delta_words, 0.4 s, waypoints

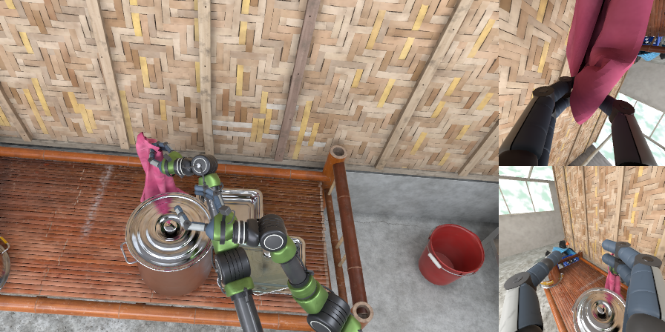R -84 1009 628, -78 -4 62, 62 0 78, 60, tips 0 -39 145, 12 38 147, -12 38 146. L -249 1274 1007, -62 26 74, -70 25 -67, 0, tips 0 8 145, 12 -5 147, -12 -4 147. Camera 1783, 6 80 60, 100 -7 0

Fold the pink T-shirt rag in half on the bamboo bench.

R right 0 open 1t500500500i500500500m500500500 L right 0t500470481i500525486m500523487
